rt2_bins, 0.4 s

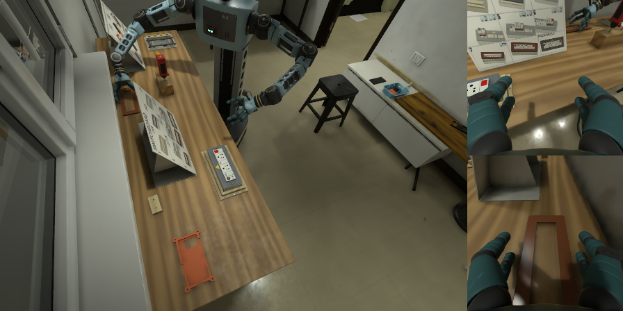R 571 -343 36, 58 60 -55, 72 -69 0, 102, tips 19 -60 131, 19 59 131, -19 59 132, -19 -59 132. L 516 264 150, 36 -77 -53, -91 -42 0, 99, tips 19 58 131, 19 -58 131, -19 -58 131, -19 58 131. Base. Camera 1288 528 933, -56 -16 -81, -39 92 9

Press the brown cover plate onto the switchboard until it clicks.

0 128 127 128 128 129 126 10 128 128 128 128 128 128 128 128 128 128 128 128 128 128 128 128 128 128 28 128 128 128 128 128 128 128 128 128 128 128 128 128 128 128
